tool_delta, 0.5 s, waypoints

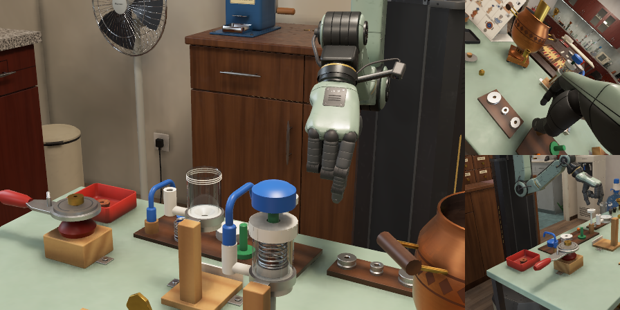R 169 409 1029, -2 100 -4, -24 -5 -97, 21, tips 19 28 149, 20 84 150, 8 52 89, -14 48 79. Camera 563, 0 33 95, 100 0 0

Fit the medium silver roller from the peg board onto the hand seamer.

R512497549500501499499t500500500i500500500m500501499r500500500
